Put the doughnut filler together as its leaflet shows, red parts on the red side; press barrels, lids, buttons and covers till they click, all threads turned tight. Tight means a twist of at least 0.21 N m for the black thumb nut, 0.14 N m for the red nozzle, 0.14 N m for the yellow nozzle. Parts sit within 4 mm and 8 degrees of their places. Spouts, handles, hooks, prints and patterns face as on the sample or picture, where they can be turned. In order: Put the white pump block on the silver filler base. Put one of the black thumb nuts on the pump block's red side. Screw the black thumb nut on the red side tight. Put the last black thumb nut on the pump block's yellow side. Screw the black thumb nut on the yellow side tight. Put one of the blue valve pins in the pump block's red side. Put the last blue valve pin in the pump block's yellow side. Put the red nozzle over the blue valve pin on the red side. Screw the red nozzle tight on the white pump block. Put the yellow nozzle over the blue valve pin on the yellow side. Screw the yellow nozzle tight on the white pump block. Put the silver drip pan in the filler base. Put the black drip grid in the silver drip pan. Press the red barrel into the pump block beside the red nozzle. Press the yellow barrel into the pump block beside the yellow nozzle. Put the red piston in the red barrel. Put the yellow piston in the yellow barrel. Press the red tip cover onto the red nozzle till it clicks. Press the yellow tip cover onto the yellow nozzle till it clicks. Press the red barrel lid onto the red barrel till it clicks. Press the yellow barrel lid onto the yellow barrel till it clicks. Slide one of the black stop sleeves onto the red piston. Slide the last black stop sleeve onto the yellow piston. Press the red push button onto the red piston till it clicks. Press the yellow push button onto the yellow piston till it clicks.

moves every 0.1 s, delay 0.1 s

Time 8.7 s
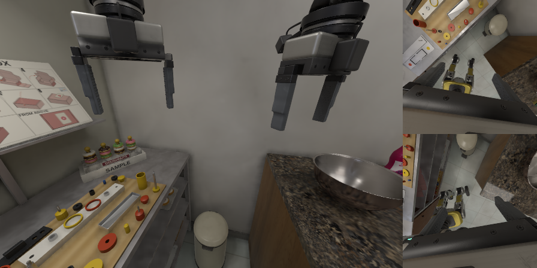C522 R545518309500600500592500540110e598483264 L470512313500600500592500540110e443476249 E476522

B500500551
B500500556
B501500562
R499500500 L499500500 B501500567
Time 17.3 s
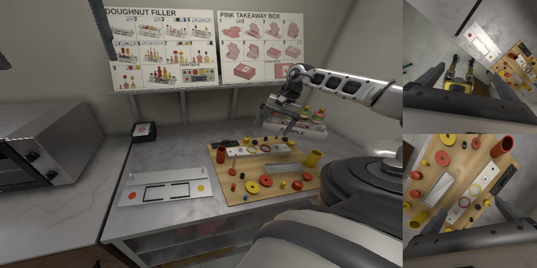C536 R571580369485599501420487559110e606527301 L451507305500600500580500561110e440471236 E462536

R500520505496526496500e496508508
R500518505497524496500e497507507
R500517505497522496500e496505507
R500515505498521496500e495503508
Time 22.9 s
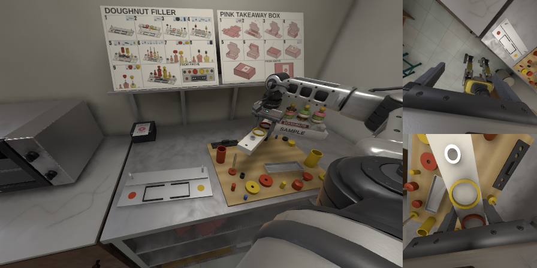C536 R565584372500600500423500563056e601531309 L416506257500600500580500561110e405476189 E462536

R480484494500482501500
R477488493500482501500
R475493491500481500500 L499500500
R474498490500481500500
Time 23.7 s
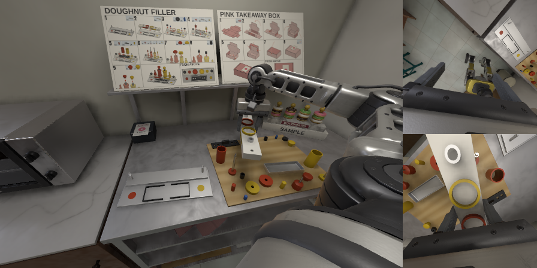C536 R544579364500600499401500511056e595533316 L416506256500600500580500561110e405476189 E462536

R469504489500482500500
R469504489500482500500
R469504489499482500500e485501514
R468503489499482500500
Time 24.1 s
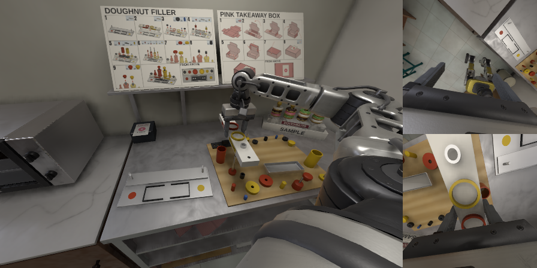C536 R530582360501600499402500482056e589534322 L416507256500600500580500561110e405476189 E462536

R468503489500481501500
R471504489500482501500
R483501493500490500500
R494499498500497500500
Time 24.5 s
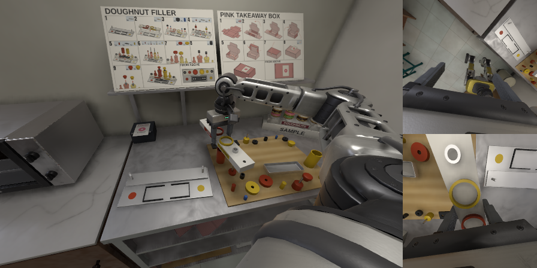C536 R517584355500600499410500457056e582536327 L416507256500600500580500561110e405476189 E462536

hold
hold
R488500495500492500500
R474503491500484500500
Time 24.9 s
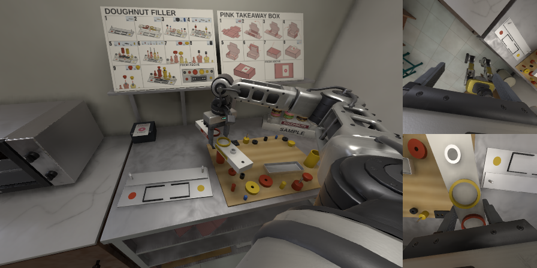C536 R516585355500600499411500455056e581536328 L416507256500600500580500561110e405477189 E462536

R469504489500481499500
R471503490500482500500e478502511
R472503490500482500500e478501510
R471504490500482500500e475502510
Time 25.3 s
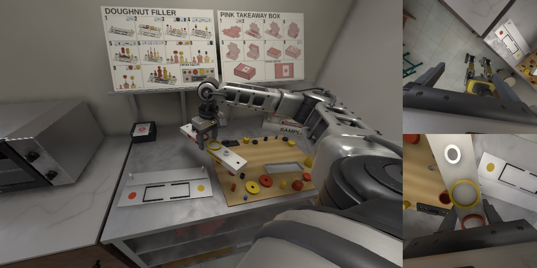C536 R503587351501600499427500432056e570538333 L416507256500600500580500561110e405476189 E462536

R471504490500481500500e474503509
R472504490500481500500e474502508
R472504490500482500500
R472505490500482500500
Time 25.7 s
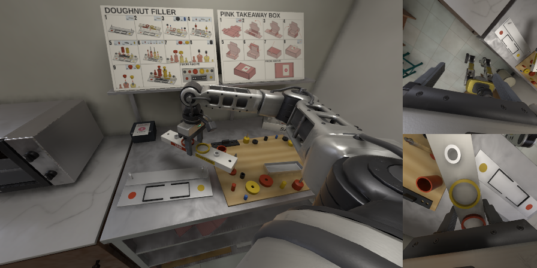C536 R490589346502600499450500414056e559538336 L416506256500600500580500561110e405476189 E462536

R472505490500482501500
R472506489500481500500
R472507490500481500500
R472508490500482500500
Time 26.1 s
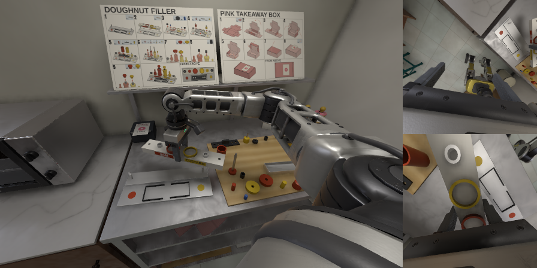C536 R478592342502600500476500403056e547540338 L416506256500600500580500561110e405476189 E462536

R473510491500482500500
R476511492500482500500
R482512494500485500500
R489512496500490501500
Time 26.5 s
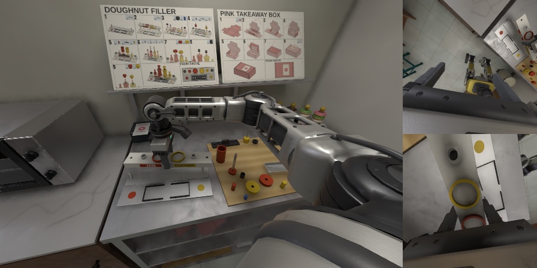C536 R467597338503600500504500400056e537543338 L416506256500600500580500561110e406476189 E462536

R495510498500495501500
R499507499500498500500
R500505499
R500503500
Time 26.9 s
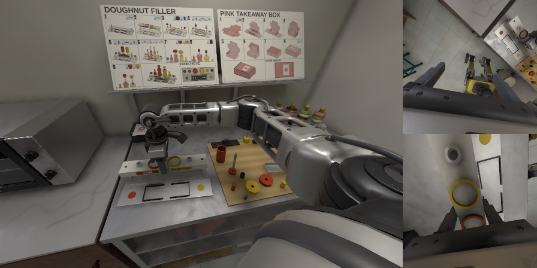C536 R465602337502600500511500401056e536545337 L416506256500600500580500561110e405476189 E462536

hold
R500499500
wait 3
R501498499
R502499499500500501500
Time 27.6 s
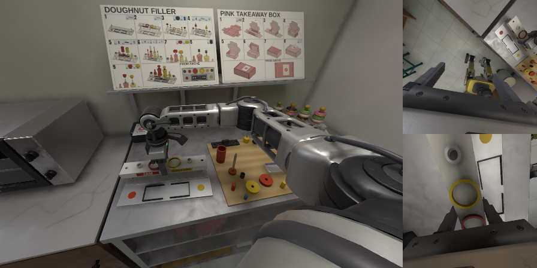C536 R465603338502600500511500401056e536545337 L416506256500600500580500561110e405476189 E462536

hold
hold
hold
hold
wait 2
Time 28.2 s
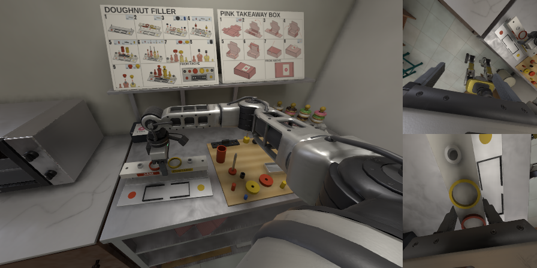C536 R465603337501600500511500401056e537545337 L416506256500600500580500561110e405476189 E462536

R500500500500500501500
R500501500
R501503500
R500504500
R500504500
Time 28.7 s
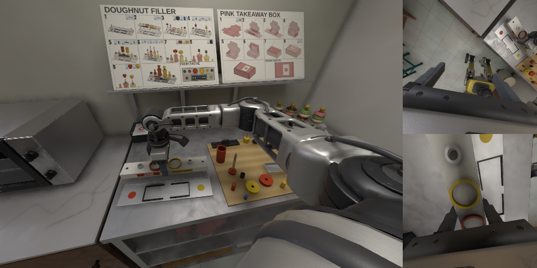C536 R465605337500600500511500401056e537546337 L416506256500600500580500561110e405476189 E462536

R500504499
R500504499
R500503500
R500502500
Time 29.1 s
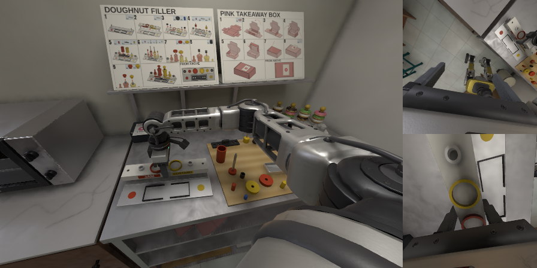C536 R465607337501600500511500401056e537547337 L416506256500600500580500561110e405476189 E462536

R500501500500499500500
R500501500
R500500499500501500500
R500501499500502500500
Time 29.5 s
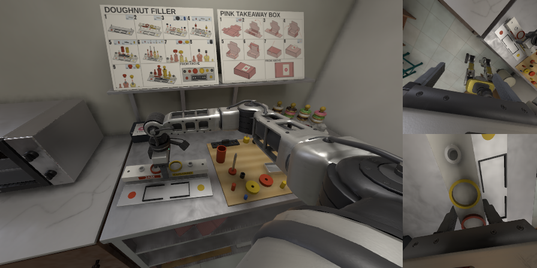C536 R465609337500600500511500401056e537548337 L416506256500600500580500561110e405476189 E462536

R500502500500500500500
R500503500
R500503500
R500504500
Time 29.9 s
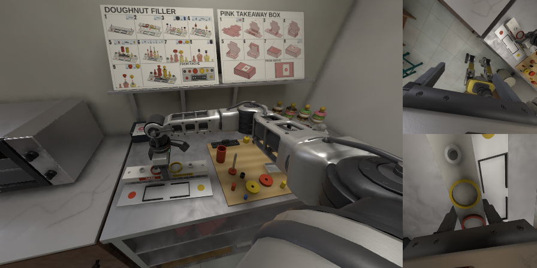C536 R465610337501600500511500401056e537549337 L416506256500600500580500561110e405476189 E462536

R500504500
R500504499
R500504499
R500504500
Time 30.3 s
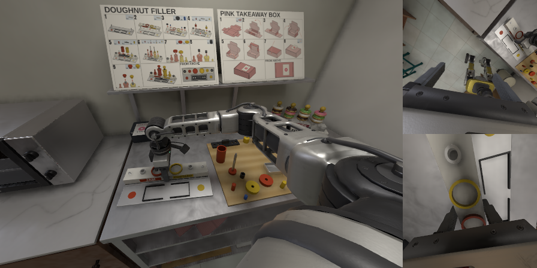C536 R465613337500600500511500401056e537550336 L416506256500600500580500561110e405476189 E462536

R500502500
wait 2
R500498500
R500498500500500500500
hold
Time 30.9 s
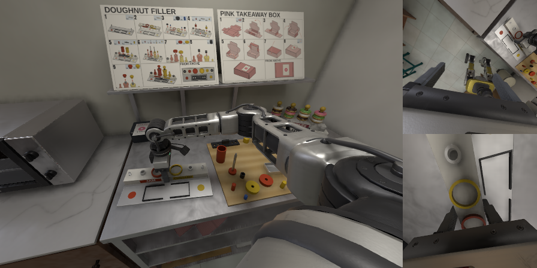C536 R465614337500600500511500401056e537550336 L416506256500600500580500561110e405476189 E462536

hold
R500500500500500500512
hold
hold
hold
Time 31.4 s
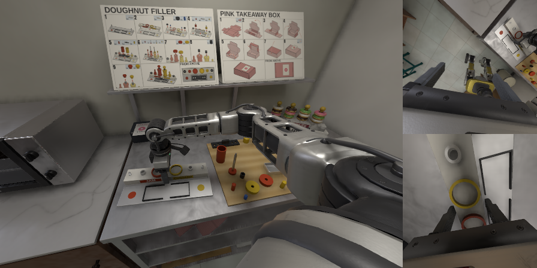C536 R465614338500600500511500401068e537550337 L416506256500600500580500561110e405476189 E462536

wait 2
R501490500
R502479500
R503469501
R507463503
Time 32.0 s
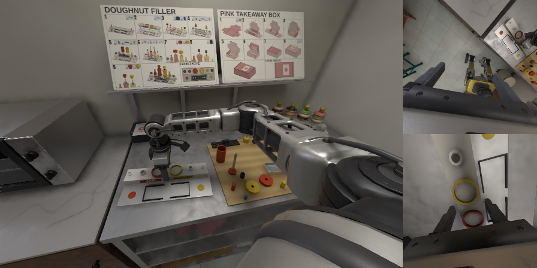C536 R466606338500600500511500401068e538547337 L416506256500600500580500561110e405476189 E462536

R513462507
R518464510
R525470513
R530476515
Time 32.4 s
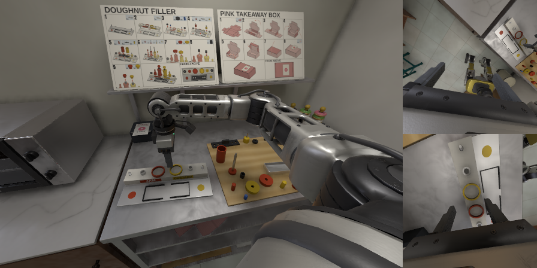C536 R474590342500600500511500401068e546540338 L416506256500600500580500561110e405476189 E462536

R534483517
R536488518500500500497
R537494519
R537498519500500499497
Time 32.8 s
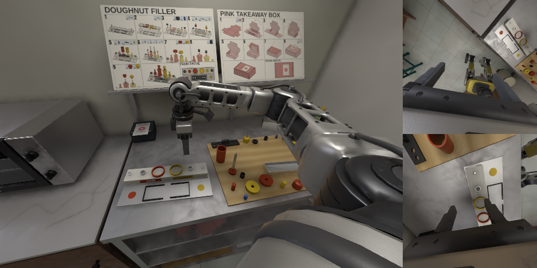C536 R489584350500600500511500401065e560537336 L416506256500600500580500561110e405476189 E462536

R537501519
R538503519500500500497
R539505520
R540507521
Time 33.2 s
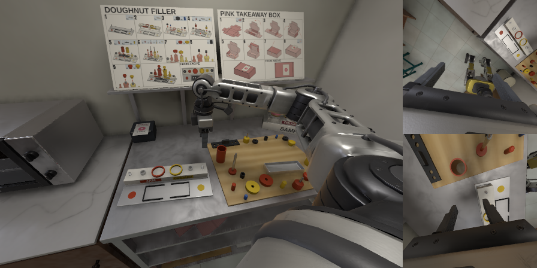C536 R506585358500600500511500401058e573537332 L416506256500600500580500561110e405476189 E462536

R543509522
R546509524500500500495
R547509524
R547510524
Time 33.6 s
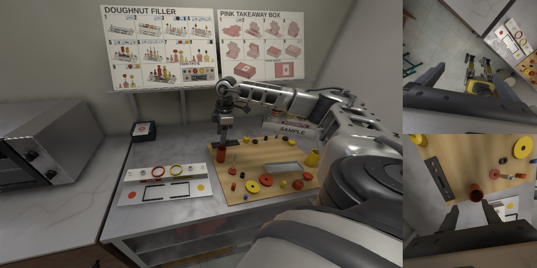C536 R526589368500600500511500401053e584536325 L416506256500600500580500561110e405476189 E462536

R547510524
R547509525501500499495
R548509525
R547510524500500500497
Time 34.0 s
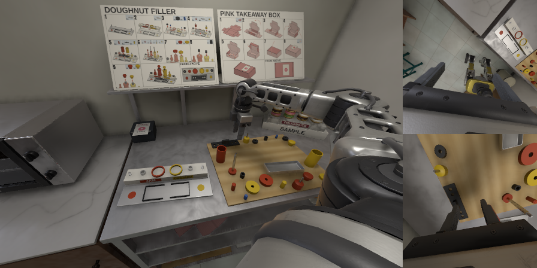C536 R547594379500600500511500401048e590536321 L416506256500600500580500561110e405476189 E462536

R545510523
R543511522
R540514520
R536519518501500500495
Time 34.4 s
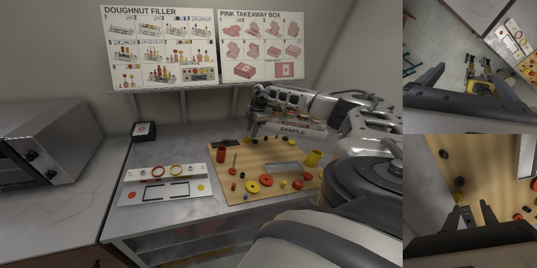C536 R566599388500600500511500401045e590537321 L416506256500600500580500561110e405476189 E462536

R525525513
R513527507e493504507
R505519503500500499500
R501508501
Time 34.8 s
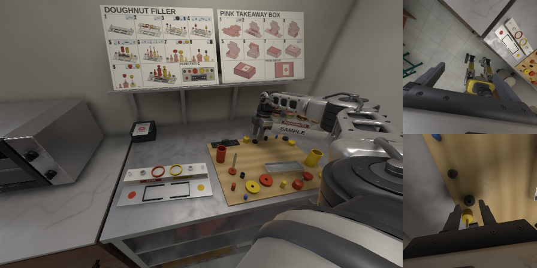C536 R573609392500600500511500401040e587538323 L416506256500600500580500561110e405476189 E462536

hold
R500500500
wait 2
R499505500
R499511500
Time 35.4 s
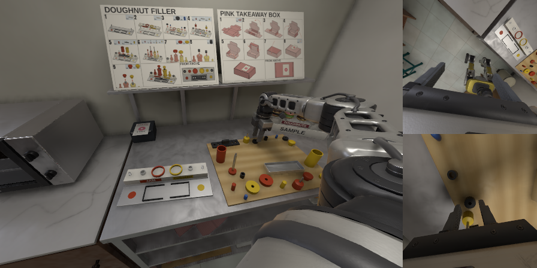C536 R573610392500600500511500401040e587539323 L416506256500600500580500561110e405476189 E462536

R500514500
R500514500
R500511500
R500507500
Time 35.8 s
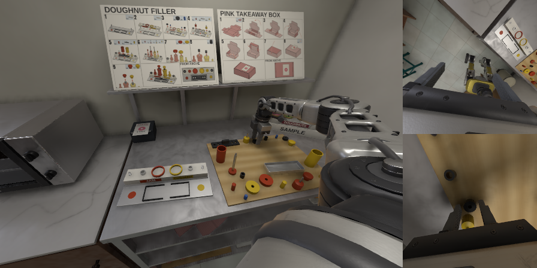C536 R573615392500600500511500401040e586541324 L416506256500600500580500561110e405476189 E462536

hold
hold
R500500500500500500460
hold
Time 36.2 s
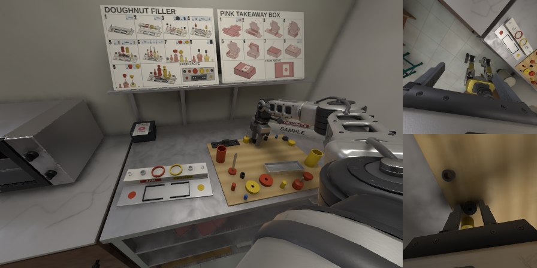C536 R573617392500600500511500401040e585541324 L416506256500600500580500561110e405476189 E462536

hold
hold
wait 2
R500489500500498500500
R499477500500495500500
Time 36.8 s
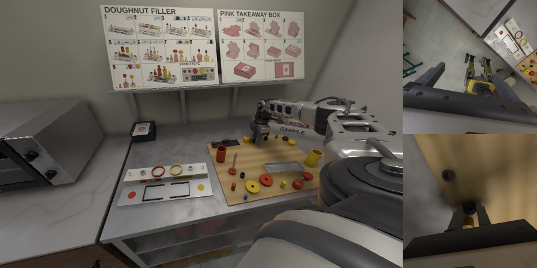C536 R573616392500600500511500401027e586540324 L416506256500600500580500561110e405476189 E462536

R496466498500490500500
R491461496500486500500
R484462493500484500500
R476468490500484500500
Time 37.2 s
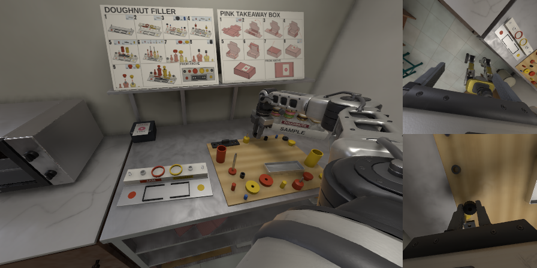C536 R570601391500600501528501404027e590536321 L416506256500600500580500561110e405476189 E462536

R469478487499484500500
R462487485499484500500
R456495482500484500500
R452500480500484500500
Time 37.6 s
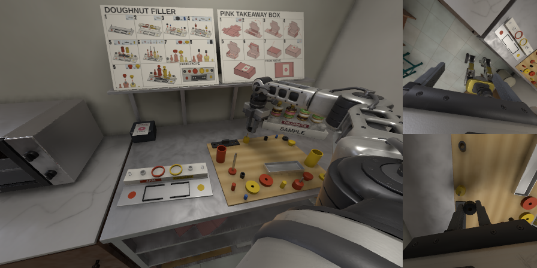C536 R556592385500600500550500414027e590535321 L416506256500600500580500561110e405476189 E462536

R450502480499484500500
R450502480499484501500
R449503479500484501500
R449503479500484500500e482501512
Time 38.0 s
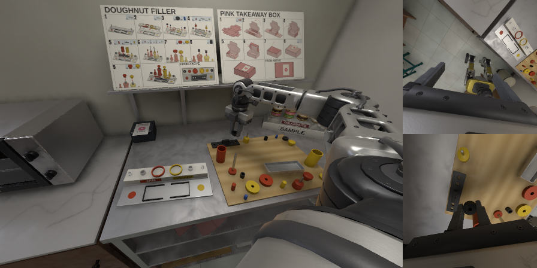C536 R534593376500600500570500429027e584537326 L416506256500600500580500561110e405476189 E462536

R449502479500484500500
R449501479500484500500
R450503479499484500500
R450503479500484500500
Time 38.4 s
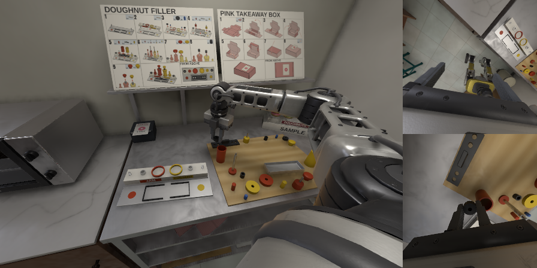C536 R511594367500600500585500448027e572538332 L416506256500600500580500561110e405476189 E462536

R449502479500484501500
R449502479500484501500
R450502480500484500500
R450502480500484500500
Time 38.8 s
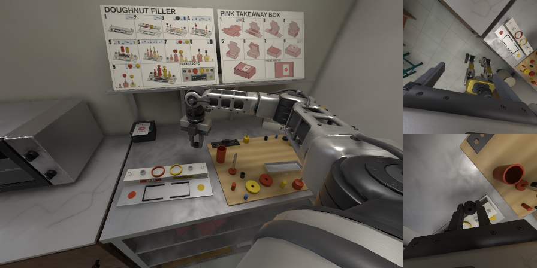C536 R489595358500600500596500470027e556541337 L416506256500600500580500561110e405476189 E462536

R450502480500484500500
R450502479500484500500e454498502
R450502479500484501500e455498499
R451502480500484501500
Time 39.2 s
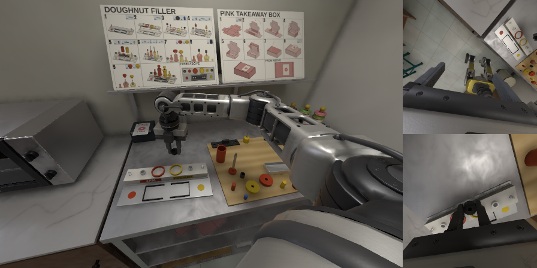C536 R467596349501600500600499495027e535541338 L416506256500600500580500561110e405476189 E462536

R451503481500484500500
R451502480500484500500
R451503480501484501500
R453504481501485501500
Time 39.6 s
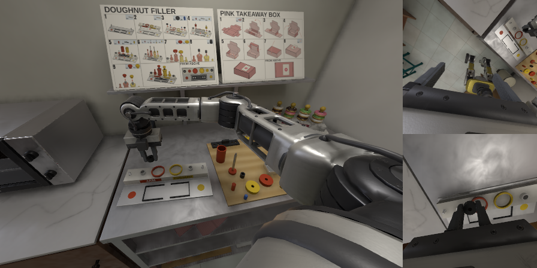C536 R445597340501600500598500519027e514541333 L416506256500600500580500561110e405476189 E462536

R462505484500487500500
R472506488500490500500
R485508494500495501500
R495509498
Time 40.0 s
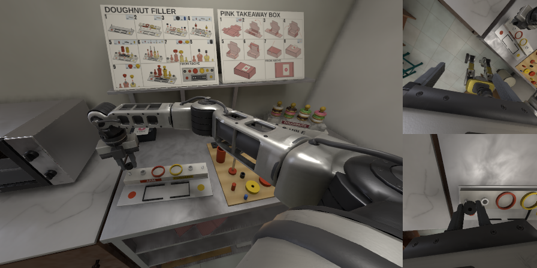C536 R430600334500600500593500536027e501542326 L416506256500600500580500561110e406476189 E462536

R500507501
R501505500
hold
R500501500
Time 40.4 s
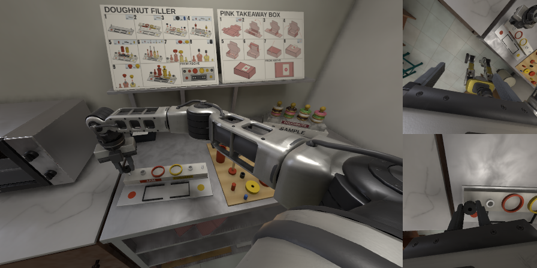C536 R430603334500600500593500537027e501543326 L416506256500600500580500561110e405476189 E462536

hold
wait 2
R500501500
R501502501
R501505501
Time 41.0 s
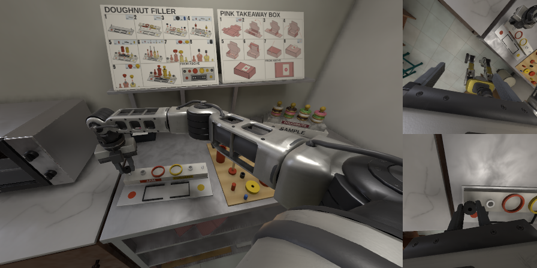C536 R430603334500600500593500536027e501544326 L416506256500600500580500561110e405476189 E462536

R500508500
R500508500
R500507500
R500504500
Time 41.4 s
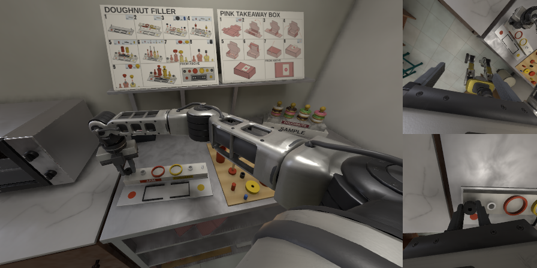C536 R430606334500600500593500537027e501545326 L416506256500600500580500561110e405476189 E462536

hold
hold
R500501500500518500500
R500501500500537500500
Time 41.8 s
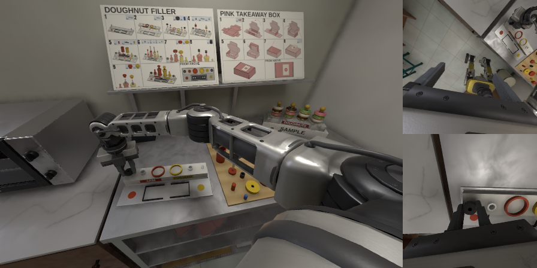C536 R430606334500600500596500527027e501545326 L416506256500600500580500561110e405476189 E462536

R500501500500546500500
R500501500500550500500
R500501500500551500500
R500501500500551500500
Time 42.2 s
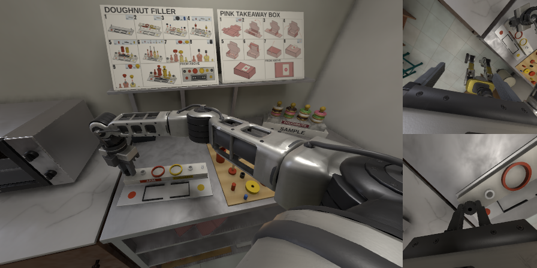C536 R430606334500600500590500456027e501546325 L416506256500600500580500561110e405476189 E462536

R500501500500551500500
R499501500500551500500
R499501500500551500500
R499501500500551500500
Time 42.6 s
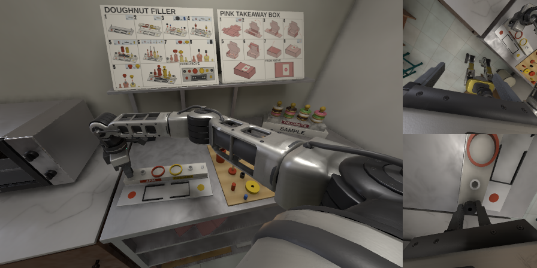C536 R430606334500600500533500406027e501547325 L416506256500600500580500561110e405476189 E462536

R499501500500551500500
R499501500500551500500
R499501500500551500500
R499501500500552501500e502507499
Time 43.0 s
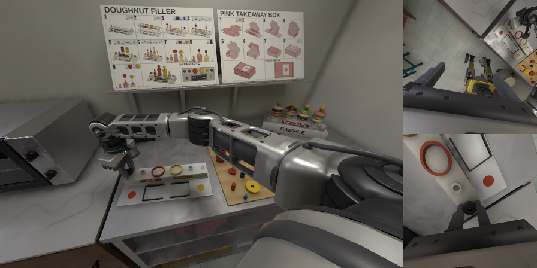C536 R430606334500600500458500409027e501548325 L416506256500600500580500561110e405476189 E462536

R499501501500552501500
R499501501500551500500
R499501501500551500500
R499501501500551501500
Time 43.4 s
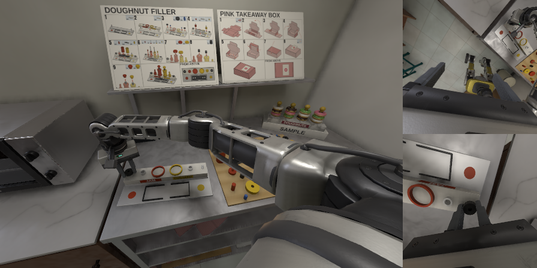C536 R430607333500600500407500464027e501550324 L416506256500600500580500561110e405476189 E462536

R499501501500551500500
R499501501500551500500
R499501501500551501500
R499501501500551500500
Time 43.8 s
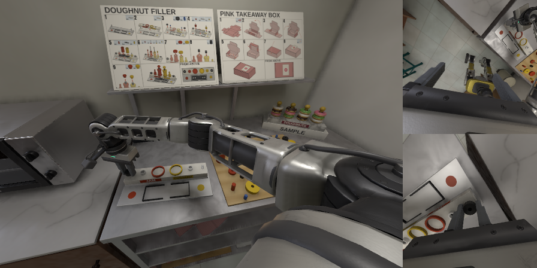C536 R430607333500600500408500539027e501552324 L416506256500600500580500561110e405476189 E462536

R500501501500552500500
R500501501500550501500
R500501501500539500500
R500501501500527500510
